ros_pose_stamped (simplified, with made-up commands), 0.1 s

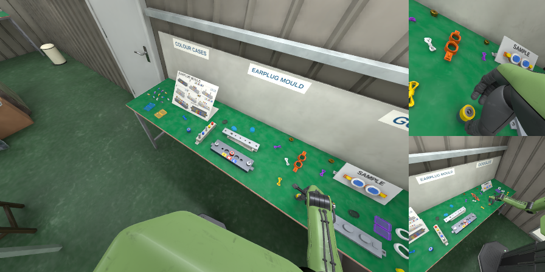R 467 -384 68, 0 0 -100, 80 -60 0, 37, tips 15 21 124, 24 73 125, 6 73 125, -10 40 66. Base. Camera 117 28 832, 54 23 -81, 39 -92 0
pose: {position: {x: 0.4669, y: -0.3838, z: 0.0675}, orientation: {x: -0.893, y: -0.449, z: -0.002, w: 0.000}}
gripper: {position: 0.0368}
thumb: {thumb_x: 0.0149, thumb_y: 0.0208, thumb_z: 0.1241}
index: {index_x: 0.0241, index_y: 0.0725, index_z: 0.1253}
middle: {middle_x: 0.0059, middle_y: 0.0726, middle_z: 0.1253}
ring: {ring_x: -0.0099, ring_y: 0.0405, ring_z: 0.0658}
base: {forward: 0.0000, left: 0.0000, turn_left: 0.000}

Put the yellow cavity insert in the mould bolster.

pose: {position: {x: 0.4680, y: -0.3852, z: 0.0639}, orientation: {x: -0.893, y: -0.450, z: -0.002, w: -0.001}}
gripper: {position: 0.0371}
thumb: {thumb_x: 0.0150, thumb_y: 0.0208, thumb_z: 0.1242}
index: {index_x: 0.0241, index_y: 0.0726, index_z: 0.1252}
middle: {middle_x: 0.0059, middle_y: 0.0727, middle_z: 0.1252}
ring: {ring_x: -0.0099, ring_y: 0.0405, ring_z: 0.0659}
base: {forward: 0.0001, left: 0.0000, turn_left: 0.000}
